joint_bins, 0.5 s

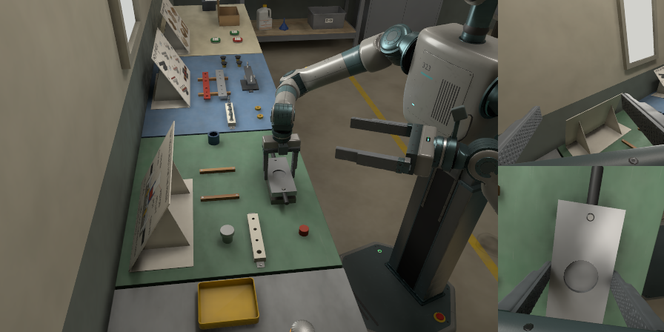R joints 41 46 -54 118 -120 101 165, 495 -260 902, 0 0 -100, -95 30 0, 90. L joints 39 53 -11 134 -107 48 9, 586 185 1362, 66 -74 -7, -75 -66 -5, 128. Torso joints 825. Base. Camera 1071 744 1829, -33 -72 -61, -91 41 0

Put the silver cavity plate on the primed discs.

125 128 126 125 124 124 126 159 128 128 128 128 128 128 128 255 128 128 128 128
